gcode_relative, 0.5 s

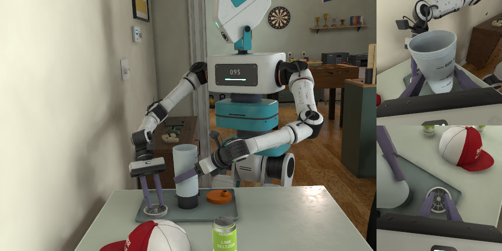R 643 -83 37, 32 47 -82, 82 -57 0, 34. L 534 -19 121, -4 -86 -51, -100 5 0, 85. Base. Camera 1534 699 603, -80 -55 -23, -56 83 -5

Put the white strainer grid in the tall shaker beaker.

T1 G91 G1 X0.1 Y0.0 Z-10.0
T2 G91 G1 X0.0 Y0.0 Z0.0 A0.0 B0.0 C0.0 S71.5
